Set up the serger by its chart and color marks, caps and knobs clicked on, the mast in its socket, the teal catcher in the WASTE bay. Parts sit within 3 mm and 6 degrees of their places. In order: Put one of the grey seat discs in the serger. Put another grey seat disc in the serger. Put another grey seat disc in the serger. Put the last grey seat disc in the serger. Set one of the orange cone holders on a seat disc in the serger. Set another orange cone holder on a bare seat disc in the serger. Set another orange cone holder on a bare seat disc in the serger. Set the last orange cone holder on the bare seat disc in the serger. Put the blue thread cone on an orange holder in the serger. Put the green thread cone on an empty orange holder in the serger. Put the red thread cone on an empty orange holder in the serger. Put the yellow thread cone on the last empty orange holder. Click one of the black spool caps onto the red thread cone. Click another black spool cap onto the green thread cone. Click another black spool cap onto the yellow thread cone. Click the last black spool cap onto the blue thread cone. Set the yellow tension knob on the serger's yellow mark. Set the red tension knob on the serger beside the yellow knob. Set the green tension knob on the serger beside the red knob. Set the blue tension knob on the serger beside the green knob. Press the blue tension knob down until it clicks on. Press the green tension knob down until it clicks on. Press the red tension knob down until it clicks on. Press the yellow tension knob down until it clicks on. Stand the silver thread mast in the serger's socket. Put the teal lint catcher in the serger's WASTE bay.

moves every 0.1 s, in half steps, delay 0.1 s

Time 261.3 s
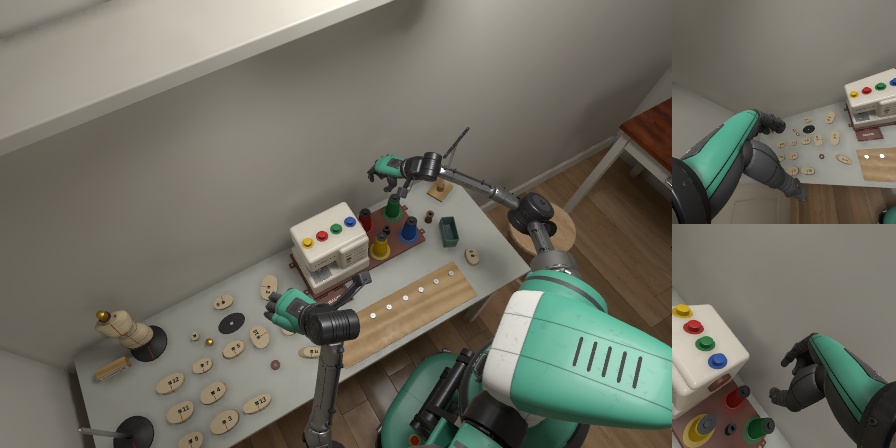C562 R525786440482598507421482558023t515520624i515572625m506543574r490541566l479539560e630776404 L475724316500600499579499438096t515512623i521394624m504394625r487393622l472396602e487738244

R590478561496502490500i500504500m500500501e547470500
R589480562497502491500i499505501r500500501
R590482563497502491500t500499500
R589488565496502490500
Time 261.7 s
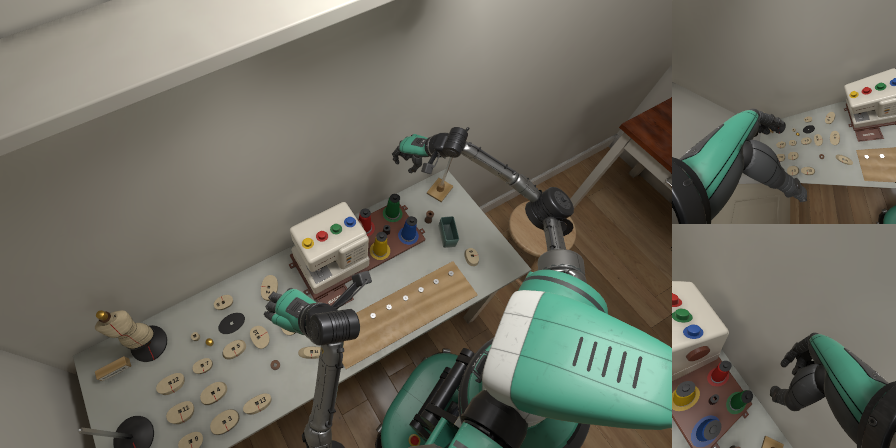C562 R542781451488599504420488559021t515522624i516571625m506544574r490540566l478539559e640770404 L475724316500600499579499438096t515512623i521394624m504394625r487393622l472396602e487738244

R587488566496502493500
R587492569496502493500
R587496569497502491500
R586502570499502493500
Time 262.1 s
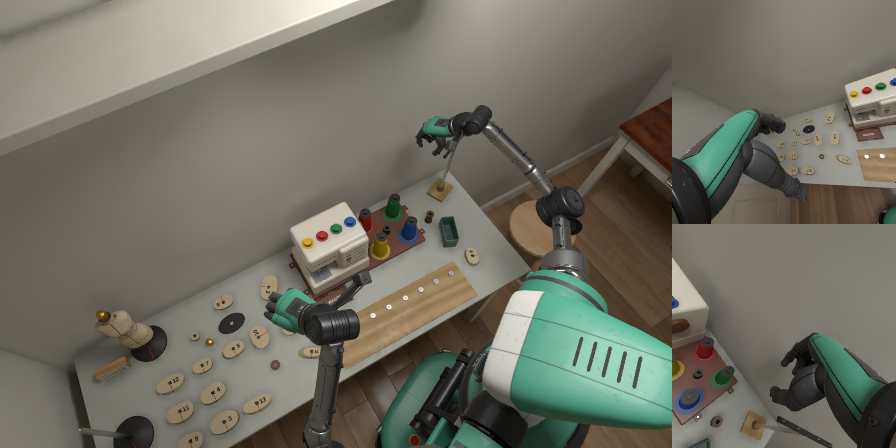C562 R564779468494600502421494561022t515521624i515572625m506543575r490540566l478540559e645767404 L475725316500600499579499438096t515512623i521394624m504394625r487393622l472396602e487738244

R583508570499502493500
R577516567
R568526560499500496500
R550534544
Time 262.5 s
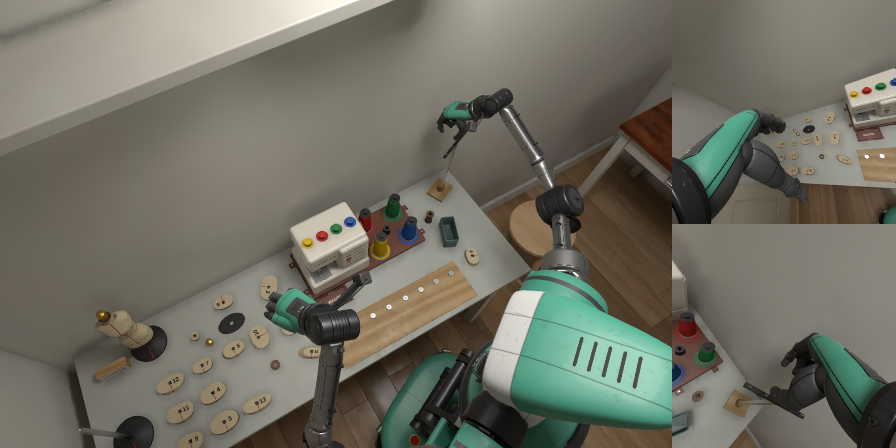C562 R580780481498600500421499561022t515521624i515572625m506543575r490540566l478540559e643765404 L475724316500600499579499438096t515512623i521394624m504394625r487393622l472396602e487738244

R528534526
R514520512
R503506503
hold
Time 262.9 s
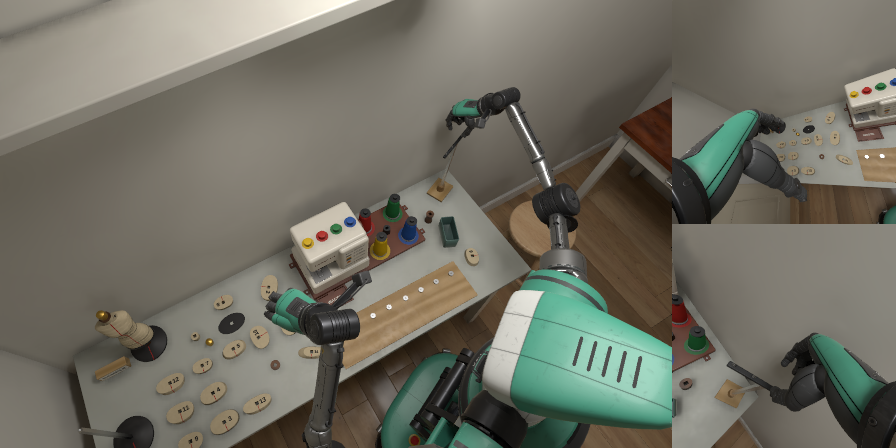C562 R589787490500600500421500561022t515521624i515572625m506543575r490540566l478540559e642765405 L475725316500600499579499438096t515512623i521394624m504394625r487393622l472396602e487738244

hold
R503522497501502501500
R506546495501502504500
R507562493501500504500e541512486
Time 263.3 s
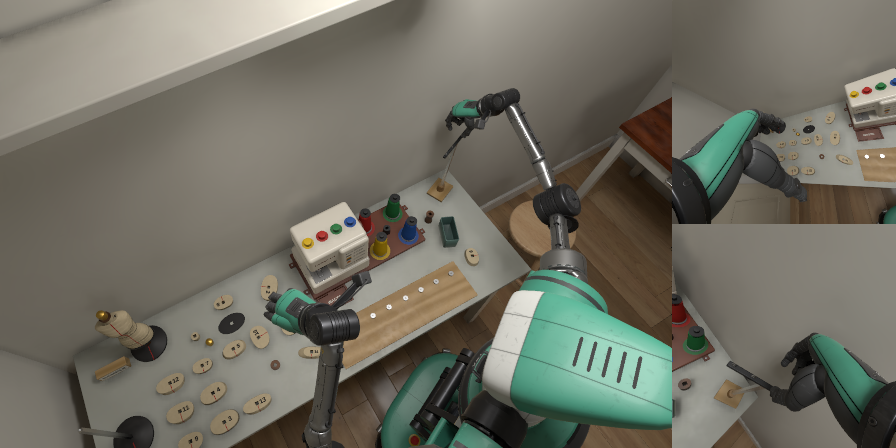C562 R589787490499600500421499561022t515521624i515572625m506543575r490540566l478540559e643766404 L475724316500600499579499438096t515512623i521394624m504394625r487393622l472396602e487737244

R507568493
R504560496501500501500
R499546499
R497524500
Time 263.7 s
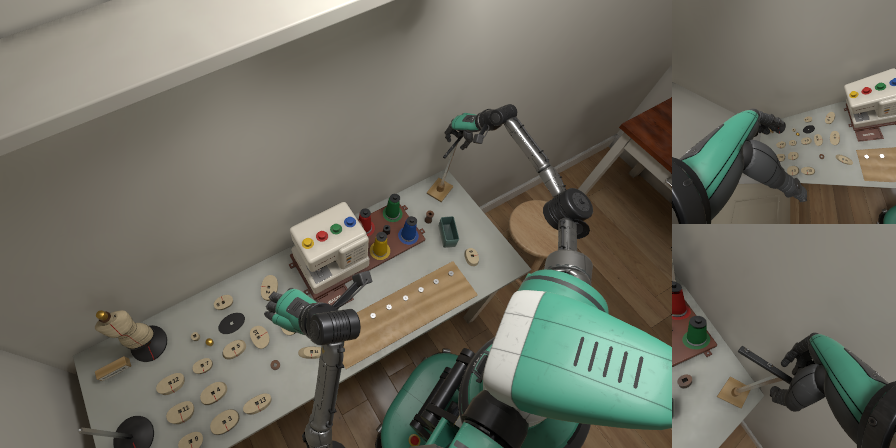C562 R591801488498600501421498562022t515521624i515572625m506543575r490540566l478540559e650769402 L475724316500600499579499438096t515512623i521394624m504394625r487393622l472396602e487737244

hold
hold
hold
Rt500503500i500497500
Rt500505500i500495500
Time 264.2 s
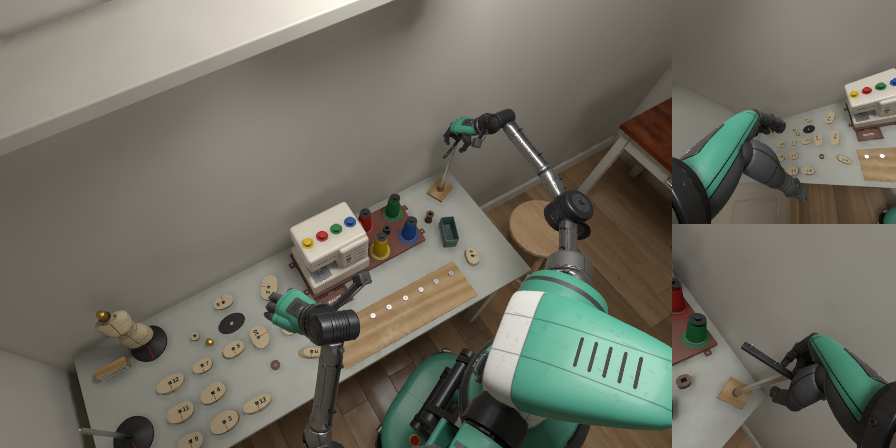C562 R590805488497600501422497562022t515521624i515572625m506543574r490540566l478540559e651770401 L475724316500600499579499438096t515512623i521394624m504394625r487393622l472396602e487737244

Ri500495500
Rt500504500i500494500
Rt500504500i500494500
Ri500494500
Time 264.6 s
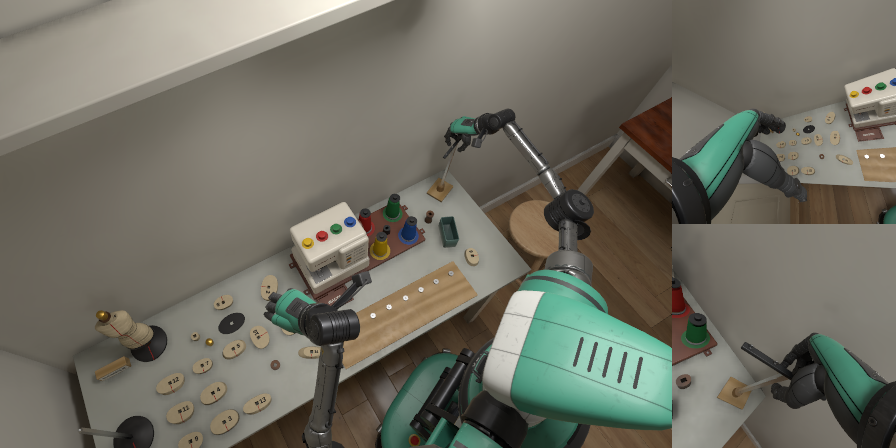C562 R590805488497600501422497562013t515527624i515566626m506543574r490540566l478540559e651770401 L475725316500600499579499438096t515512623i521394624m504394625r487393622l472396602e487737244

Rt500504500i501494500
Rt500504500i501494500
Rt500504500i501494500
Rt499504500i500494500
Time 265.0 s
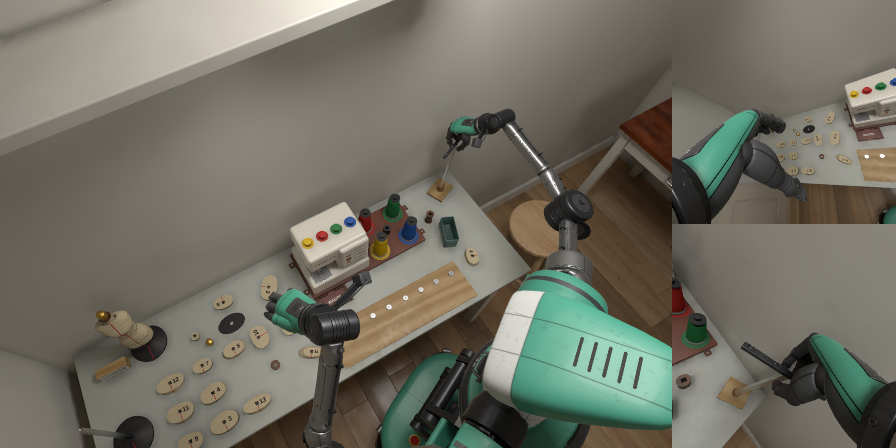C562 R590805488497600501422497562005t515531624i516558626m506543574r490540566l478540559e651770401 L475725316500600499579499438096t515512623i521394624m504394625r487393622l472396602e487737244

Rt499504500i500494500
Rt500504500i501495499
Rt500501500
R500504500t501505498i501493497m500500499r500500499l501500499
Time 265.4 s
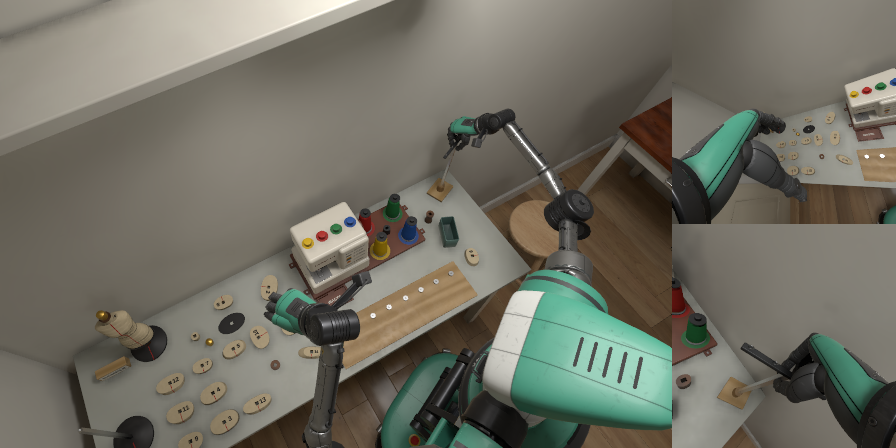C562 R590805488497600501422497562000t515534625i516554626m506543574r490540566l478540559e651770401 L475724316500600499579499438096t515512623i521394624m504394625r487393622l472396602e487737244

Rt501510497i502489496m500500497r500500497l501500497
R500502500t501512496i502488495m500500497
R500498500m500500497r500500497l501500497
R500488500m500500497r500500497l500500498
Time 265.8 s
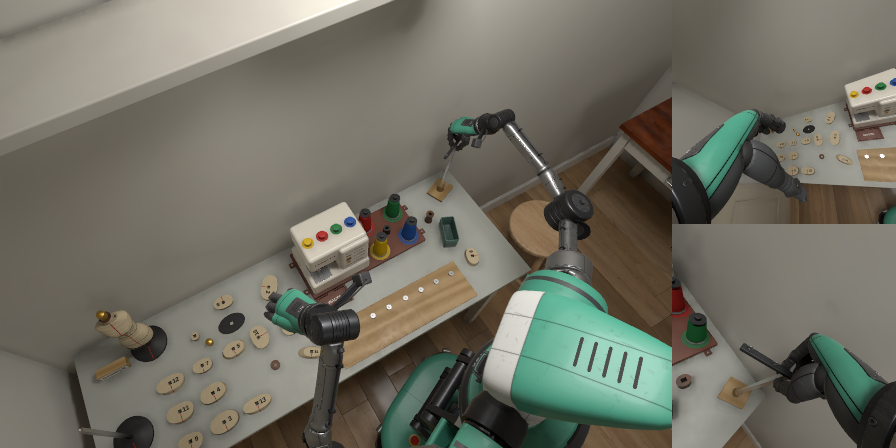C562 R590806488497600501422497562000t515535624i517553625m506543571r490540563l479540557e651770401 L475725316500600499579499438096t515512623i521394624m504394625r487393622l472396602e487737244

R500474500m500500497r500500497l500500498
R500464500
R501460499m500500497r500500497l500501498
R500464500
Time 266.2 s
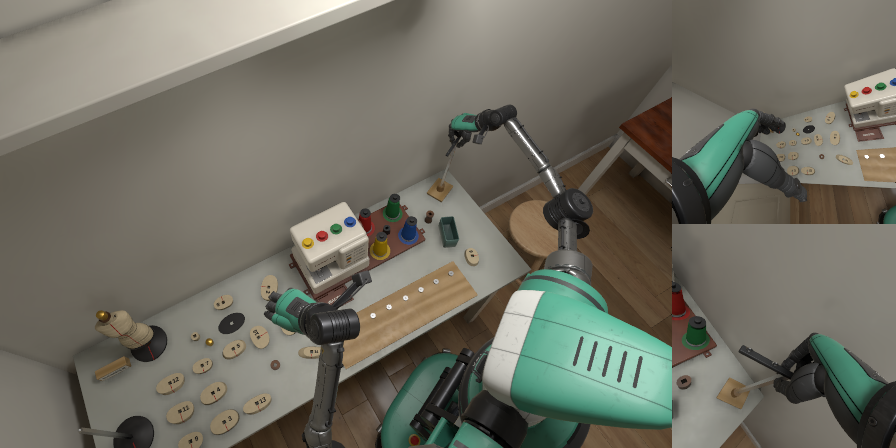C562 R590800488497600501421497562000t515535624i517553625m506543567r490540560l479540554e650769402 L475724316500600499579499438096t515512623i521394624m504394625r487393622l472396602e487737244

R500470500t502511496i502489496m500500497r500501497l500501498
R500482500
hold
Rt502511497i501488496m500501499r499501499l500501499
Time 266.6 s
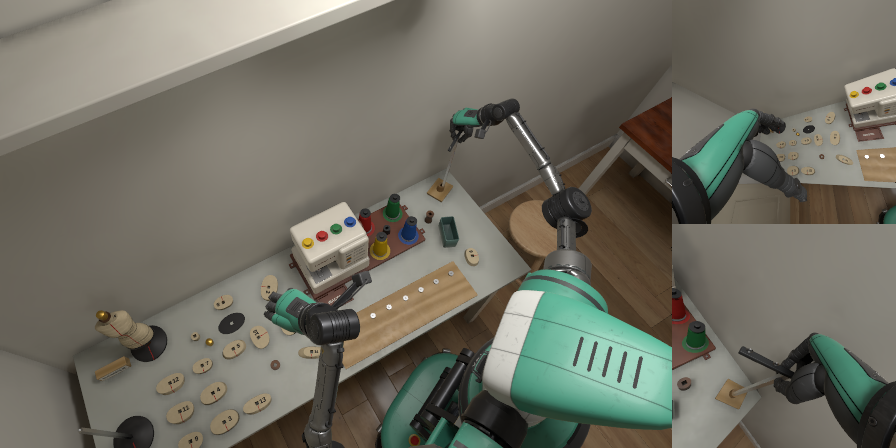C562 R590795488497600501421497562000t515535624i518553626m506543564r490541557l478541552e649768402 L475725316500600499579499438096t515512623i521394624m504394625r487393622l472396602e487737244

hold
Rm499499502
Rm499500503l500500499
Rr500501500
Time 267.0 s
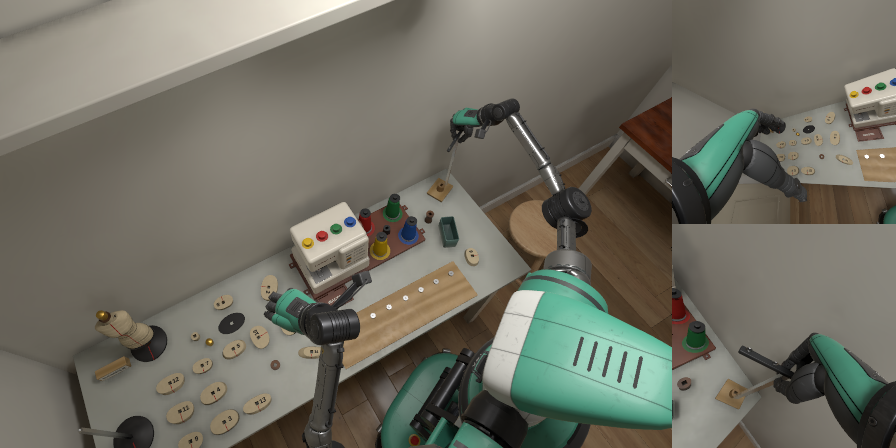C562 R590795488497600501421497562000t515535624i517553626m506543565r490542556l478542551e649768402 L475725316500600499579499438096t515512623i521394624m504394625r487393622l472396602e487737244

Rm500500503
Rm500500503
hold
Rm500500503
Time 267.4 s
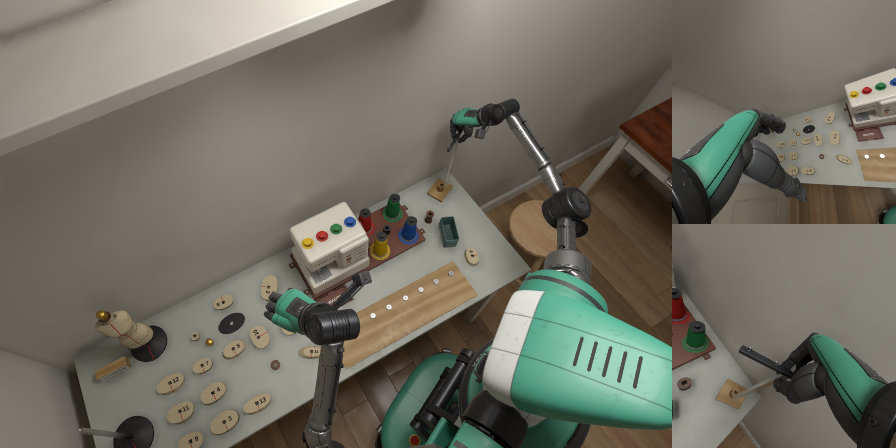C562 R590795488497600501421497562000t515535624i516553626m506544568r490542556l478542551e649768402 L475725316500600499579499438096t515512623i521394624m504394625r487393622l472396602e487737244

hold
hold
hold
Rm500499501
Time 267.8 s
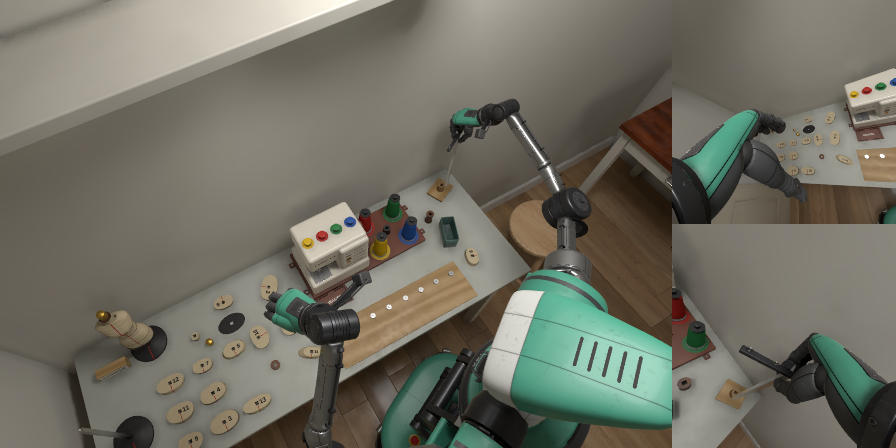C562 R590795488497600501421497562000t515535624i516553626m506543571r490542556l478542551e649768402 L475725316500600499579499438096t515512623i521394624m504394625r487393622l472396602e487737244

hold
Rm500499501
Rm500499501
hold
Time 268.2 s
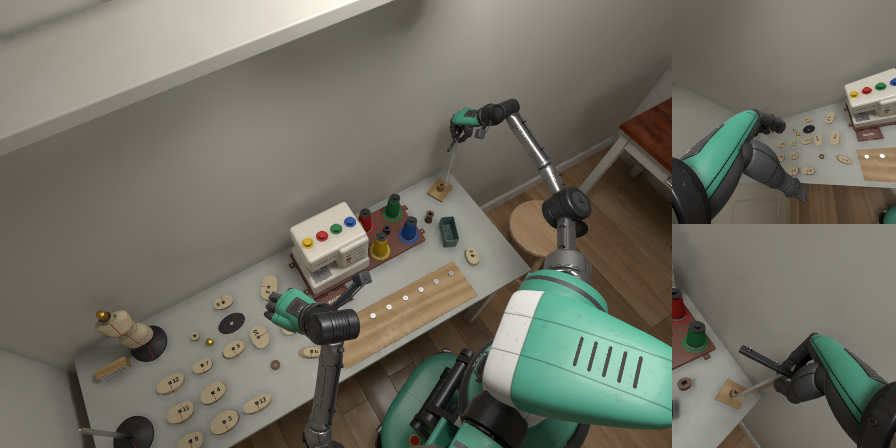C562 R590795488497600501421497562000t515535624i516553626m506542572r490542556l478542551e649768402 L475725316500600499579499438096t515512623i521394624m504394625r487393622l472396602e487737244

Rm500499501
hold
hold
hold
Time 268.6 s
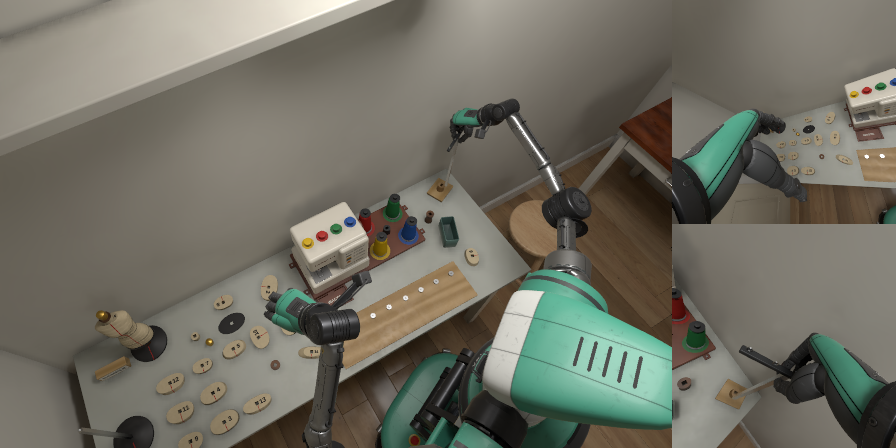C562 R590795488497600501421497562000t515535624i516553626m506541573r490542556l478542551e649768402 L475725316500600499579499438096t515512623i521394624m504394625r487393622l472396602e487737244

Rm500501503
hold
Rm501501503
Rm501501503
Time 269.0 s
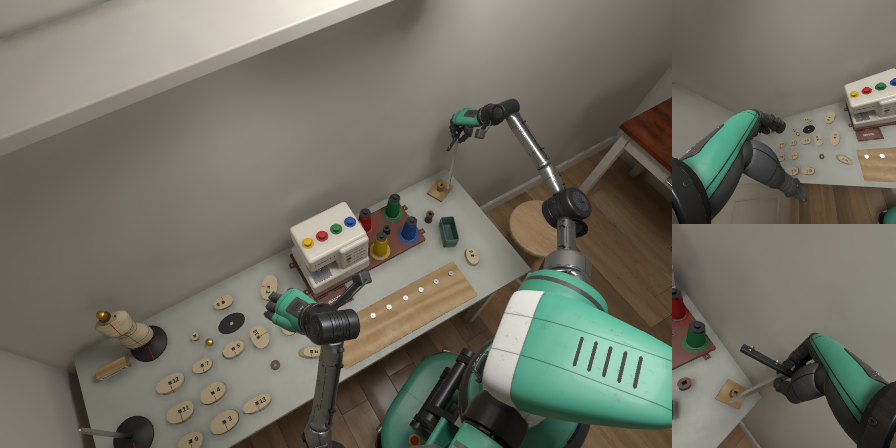C562 R590795488497600501421497562000t515535624i516553626m506542574r490542556l478542551e649768402 L475725316500600499579499438096t515512623i521394624m504394625r487393622l472396602e487737244

hold
Rm499501503
Rm499501503
hold
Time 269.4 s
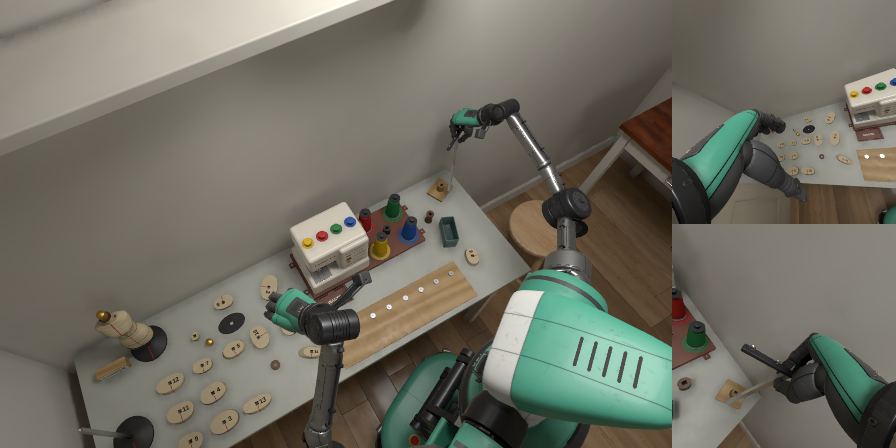C562 R590795488497600501421497562000t515535624i516553626m506542575r490542556l478542551e649768402 L475725316500600499579499438096t515512623i521394624m504394625r487393622l472396602e487737244

hold
R483486488500502500500
R463470475501504501500
R442458459503510500500
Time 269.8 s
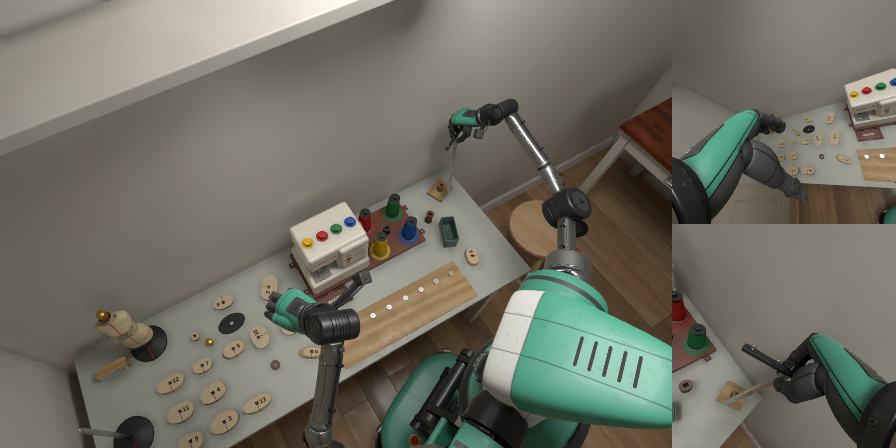C562 R588794487497600501422497563000t515535624i516553626m506543576r490542556l478542551e649768402 L475724316500600499579499438096t515512623i521394624m504394625r487393622l472396602e487737244

R429456443504516502500
R423460430504518502500
R423468424504520502500
R422474423506524503500
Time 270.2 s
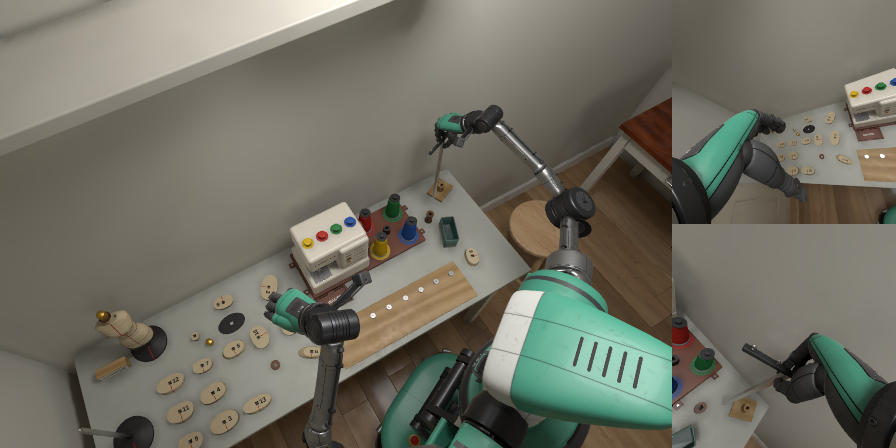C562 R573785474497600505430495571000t515535624i516553626m506543576r490542556l478542551e651767402 L475725316500600499579499438096t515512623i521394624m504394625r487393622l472396602e487737244

R420482424506526503500
R417488424507526502500e459512512
R414492427506526500500e442516514
R411498430504524502500
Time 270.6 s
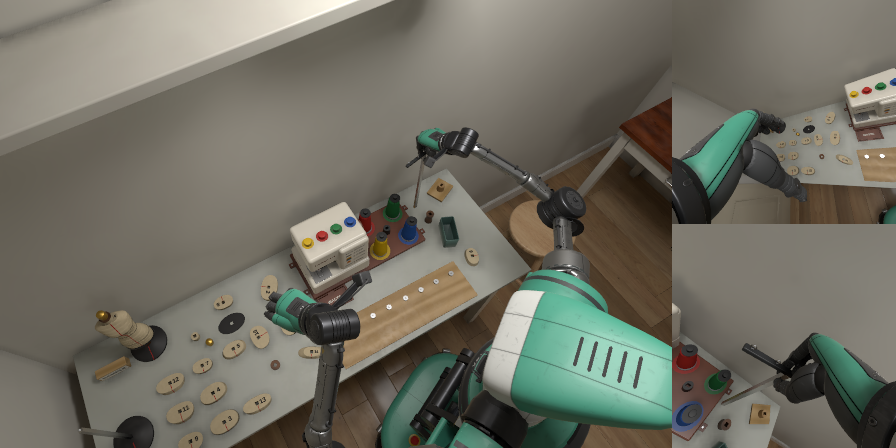C562 R556782458497599511445490583000t515535624i516553626m506543576r490542556l478542551e646769403 L475725316500600499579499438096t515512623i521394624m504394625r487393622l472396602e487737244

R411508432504522502500
R417524441504518502500
R429538451504514502500
R454546469
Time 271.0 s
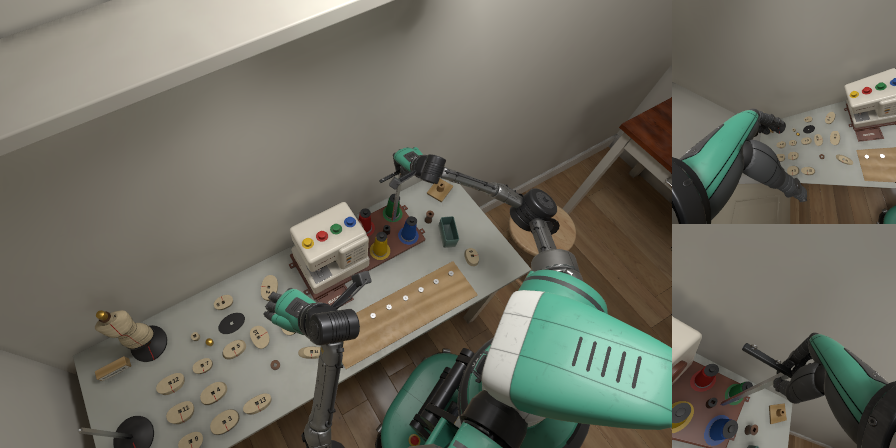C562 R538785444498599514458487590000t515535624i516553626m506543576r490542556l478542551e629774405 L475725316500600499579499438096t515512623i521394624m504394625r487393622l472396602e487738244

R478546485
R493528496500500500500
hold
hold
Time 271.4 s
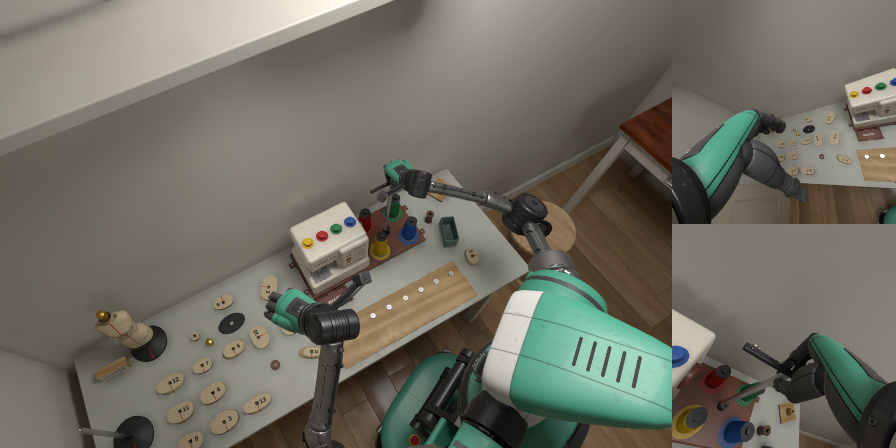C562 R533793441498599515460486591000t515535624i516553626m506543577r490542556l478542551e624778404 L475725316500600499579499438096t515512623i521394624m504394625r487393622l472396602e487738244

hold
R503500500
R504502502
R505504506500502500500
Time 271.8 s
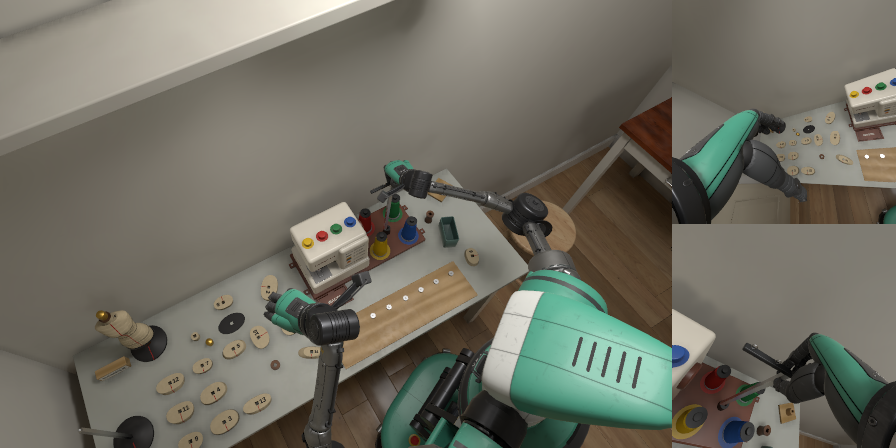C562 R533793441498599515460486591000t515535624i516553626m506543577r490542556l478542551e624778404 L475725316500600499579499438096t515512623i521394624m504394625r487393622l472396602e487738244

R507506507
R508506506
R507506504
R507506504
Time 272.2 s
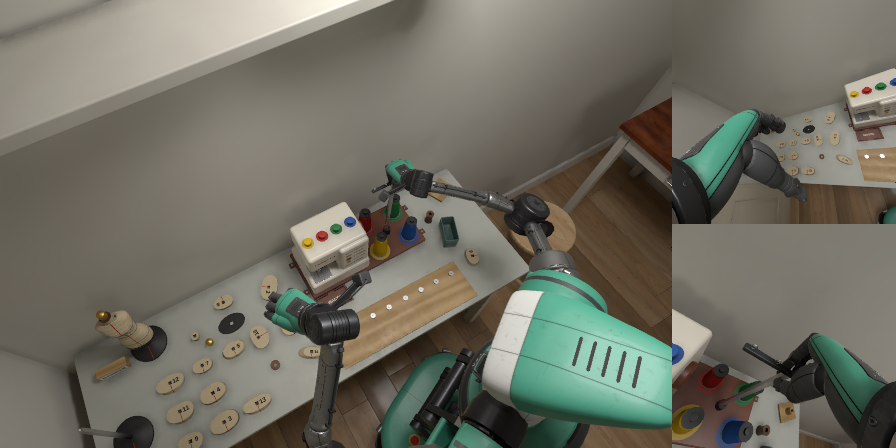C562 R534794442499599515461486591000t515535624i516553626m506543577r490542556l478542551e626778404 L475725316500600499579499438096t515512623i521394624m504394625r487393622l472396602e487738244

R506506503
R503508503
R501510501
R500510500
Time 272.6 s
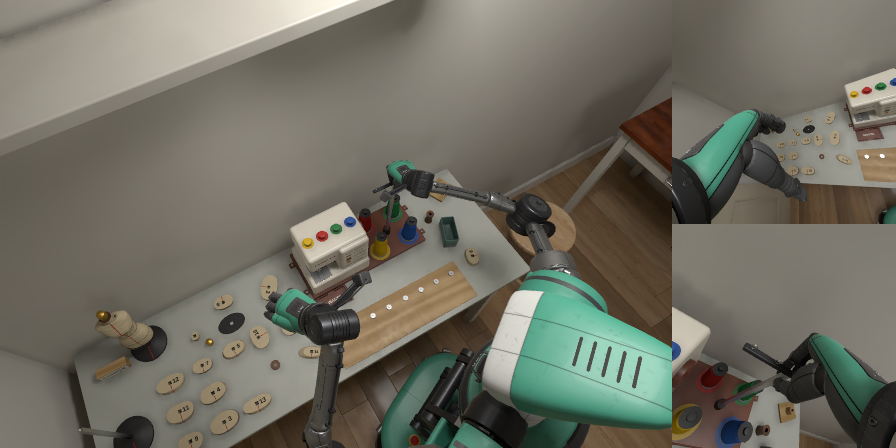C562 R535796443499599515461486591000t515535624i516553626m506543577r490542556l478542551e627778404 L475725316500600499579499438096t515512623i521394624m504394625r487393622l472396602e487738244

R499508499
R499510496501498499500
R499510496501494499500
R499510496501492499500
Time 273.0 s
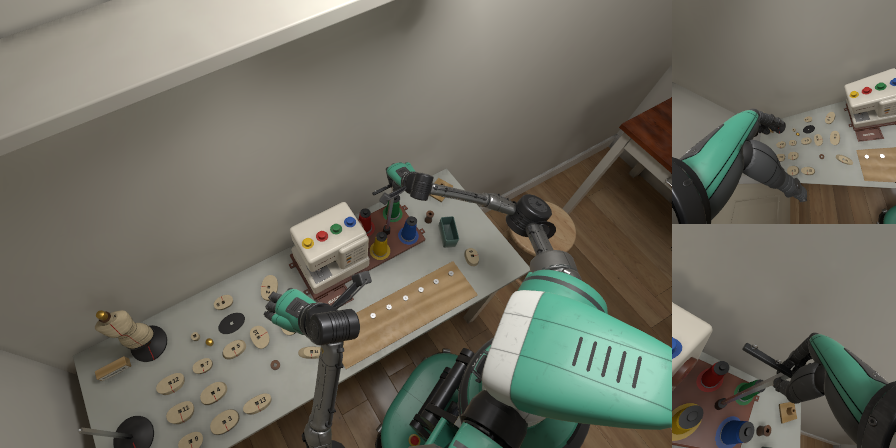C562 R535799443499599515460486590000t515535624i516553626m506543577r490542556l478542551e627779404 L475725316500600499579499438096t515512623i521394624m504394625r487393622l472396602e487738244

R497508497501494499500
R496508496501494499500
R496508496501494499500
R497510494
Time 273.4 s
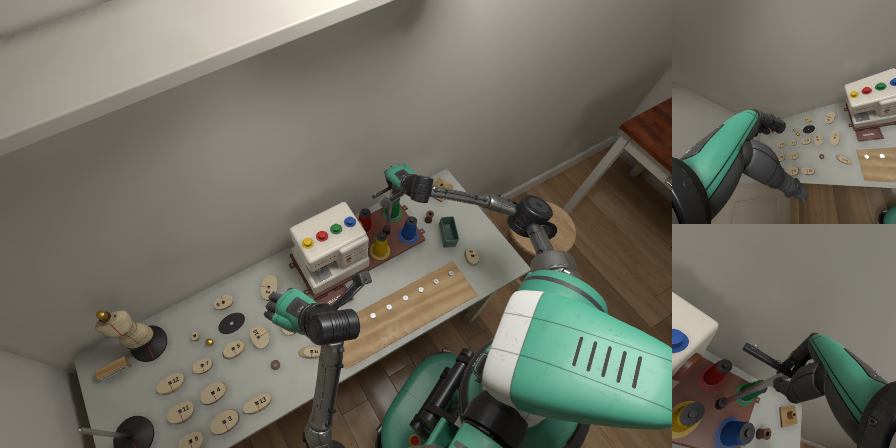C562 R534800442499599516456485588000t515535624i516553626m506543577r490542556l478542551e628780403 L475725316500600499579499438096t515512623i521394624m504394625r487393622l472396602e487738244

R499510496
R497508497e503496500
R499504499501498499500
hold
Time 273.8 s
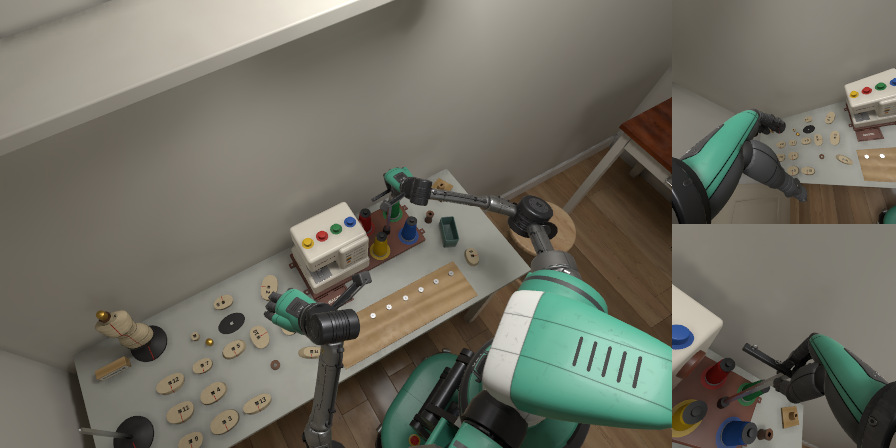C562 R534803442499599517454485588000t515535624i516553626m506543577r490542556l478542551e629780403 L475724316500600499579499438096t515512623i521394624m504394625r487393622l472396602e487738244

R500500497500500500500
hold
Rt500502500i500497499m500501498r500498510l501497509
Rt500503500i500496499m500500497r500498508l501497508
Rt500504499m500500497r500499505l501499505
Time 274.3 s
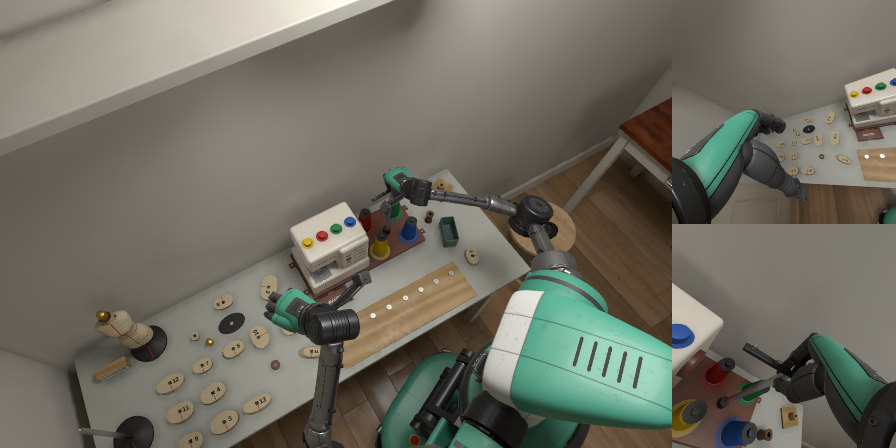C562 R534803441500599517454485587000t515534624i516553626m506543576r490541559l478541553e629780403 L475725316500600499579499438096t515512623i521394624m504394625r487393622l472396602e487737244

Rm501500497
Rm501500497r500500499l500501499
hold
hold
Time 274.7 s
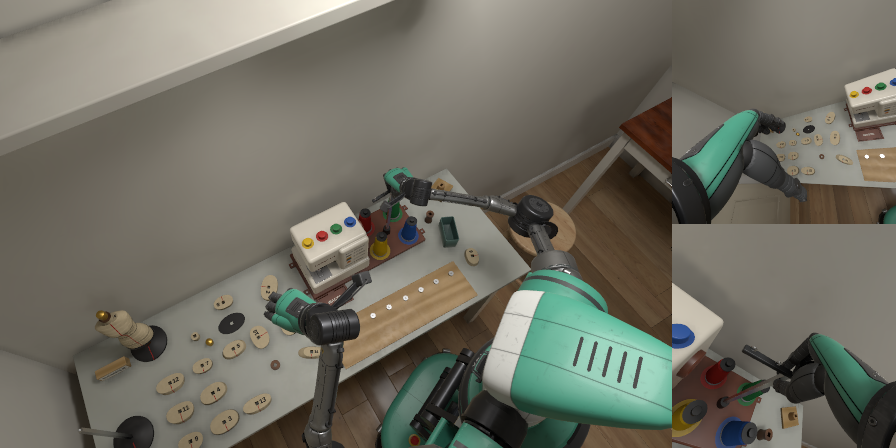C562 R534803441500599517454485587000t514533625i516553626m507543571r490540563l478540557e629780403 L475725316500600499579499438096t515512623i521394624m504394625r487393622l472396602e487737244

Rt500502499i500498499
Rt500501500i500501500m500500501
Rt500499500
Rt500498500i500501500
Rt500497500i500502500
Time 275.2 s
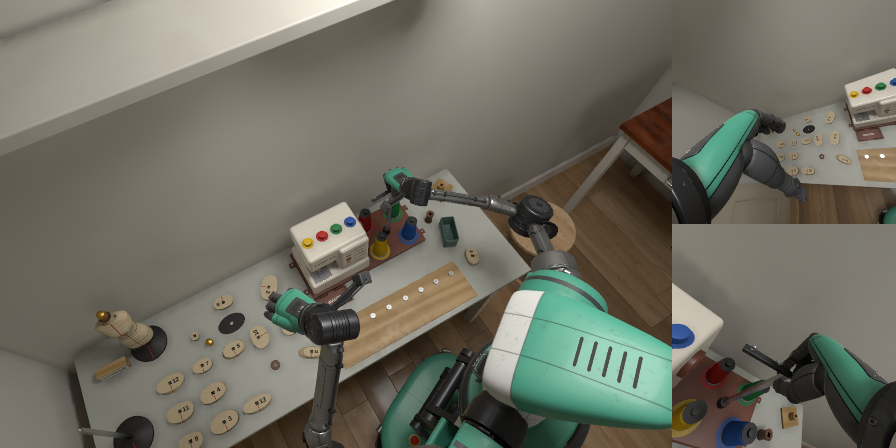C562 R534803441500599517454485587001t514533625i516554626m507543572r490540563l478540557e629780403 L475725316500600499579499438096t515512623i521394624m504394625r487393622l472396602e487737244

Rt500497500i499503500
Rt500493500i498511500m500500501r500500501l500500501
Rt501489500i499515500r500500502
Rt501489499i500514499m499500502l500500501
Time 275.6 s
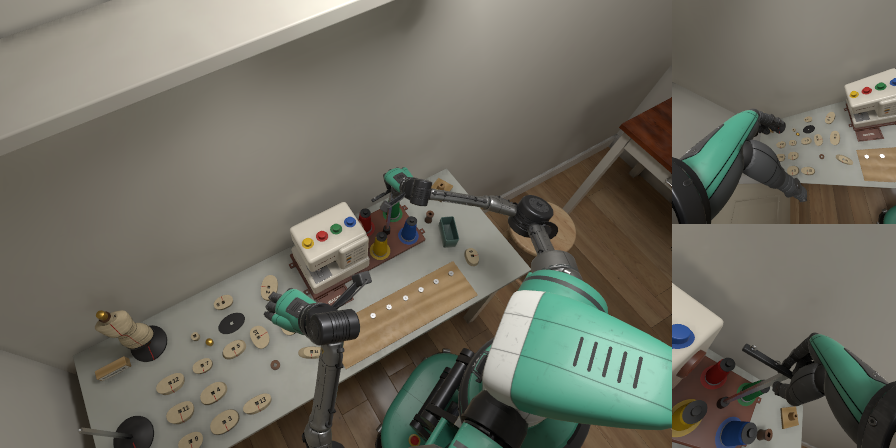C562 R534803441500599517454485587006t514530625i516557626m507543572r490540563l478540557e629780403 L475725316500600499579499438096t515512623i521394624m504394625r487393622l472396602e487737244

R500500500t501495499i500508499l501500501
Rt500500499r500500501
Rt500502500
R500492500l500499501
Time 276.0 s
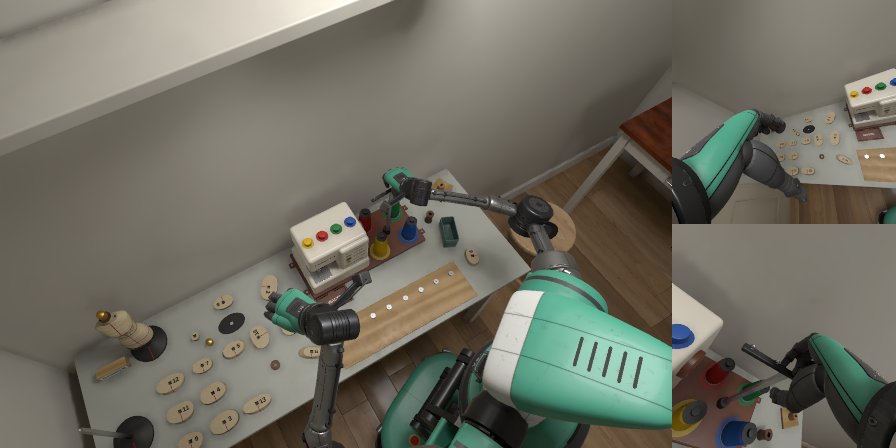C562 R534803442500599517454485587023t515520624i515572625m506543574r490540565l479540559e629780403 L475725316500600499579499438096t515512623i521394624m504394625r487393622l472396602e487737244

R500476500
R500462500
R501456499
R500458500
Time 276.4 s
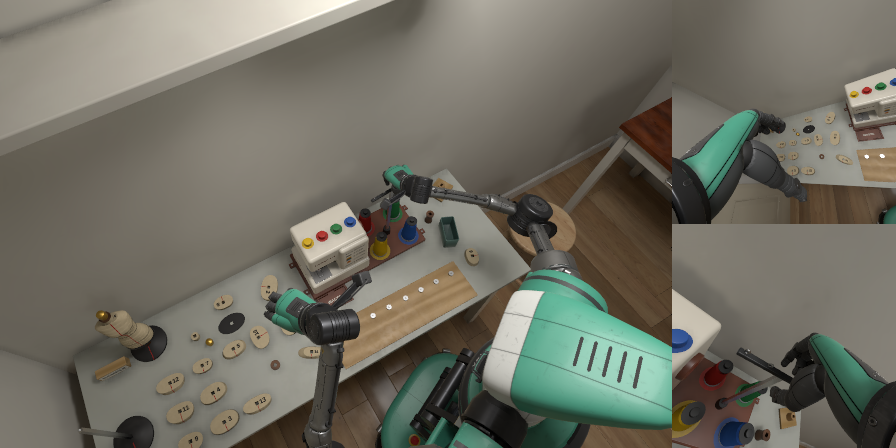C562 R534799442500599517454485587022t515521624i515572625m506543574r490540566l478539560e628779404 L475725316500600499579499438096t515512623i521394624m504394625r487393622l472396602e487737244

R500460500
R500472500
hold
R500498500
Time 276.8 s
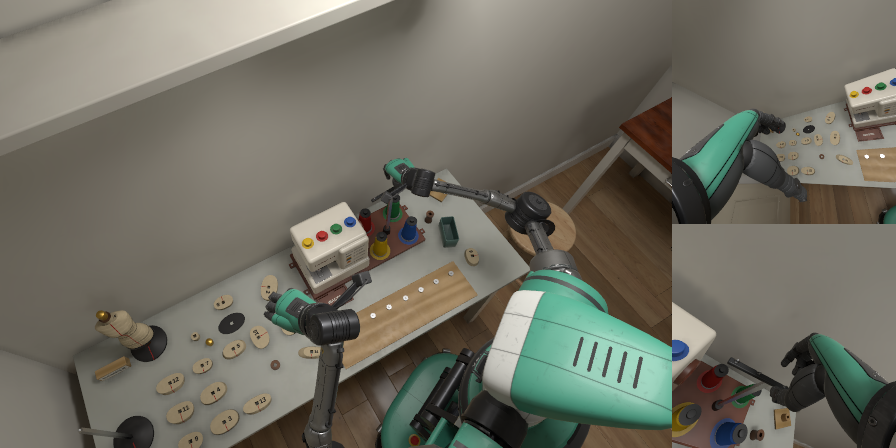C562 R534791442500599517454485587022t515521624i515572625m506543574r490540566l478539560e626776404 L475725316500600499579499438096t515512623i521394624m504394625r487393622l472396602e487737244

hold
hold
hold
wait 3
R511484512500498500500t500495500i500505500
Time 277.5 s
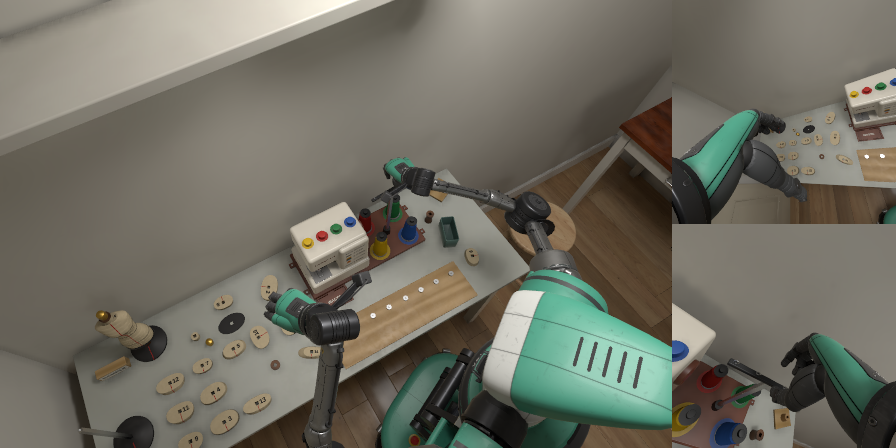C562 R534790442500599517454485587022t515521624i515572625m506543574r490540566l478539560e626776404 L475725316500600499579499438096t515512623i521394624m504394625r487393622l472396602e487737244

R522466526499492501500t500490500i500511500
R534458539499482501500t500486500i500514500
R543462548500472503500
R542474551498468504500
